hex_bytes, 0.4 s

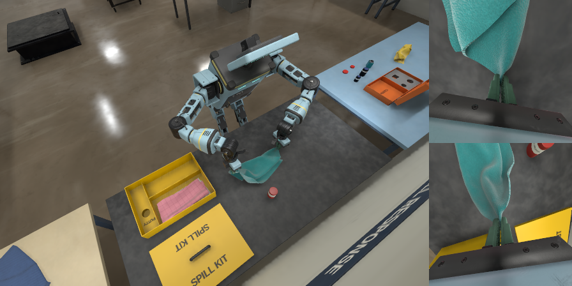R 48 993 437, 9 98 -16, 50 -19 -85, 5. L 374 1151 674, 4 100 -6, -47 7 88, 6. Base. Camera 1973, -5 85 53, 100 6 0

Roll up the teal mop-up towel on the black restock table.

8DB94A6776BE80B80CF5D62D6754469A47EF7EDF3E800800800
